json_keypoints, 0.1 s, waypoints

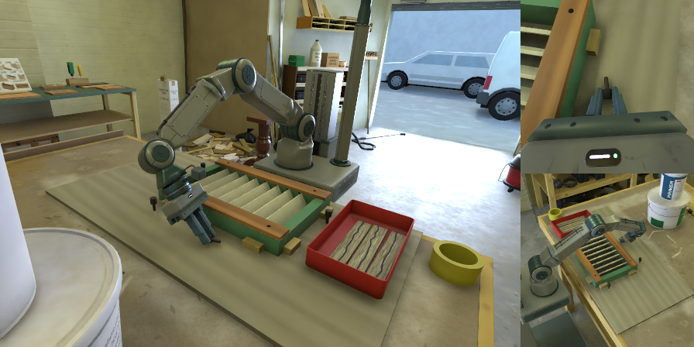R 664 104 28, -15 56 -82, 97 26 0, 16. Base. Camera 1096 546 463, -76 -52 -40, -58 81 4
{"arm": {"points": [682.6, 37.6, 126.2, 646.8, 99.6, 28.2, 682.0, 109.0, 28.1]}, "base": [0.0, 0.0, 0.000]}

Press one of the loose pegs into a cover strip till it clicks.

{"arm": {"points": [680.7, 38.9, 189.0, 654.1, 102.5, 90.3, 673.8, 107.6, 90.4]}, "base": [-0.1, 0.0, 0.000]}
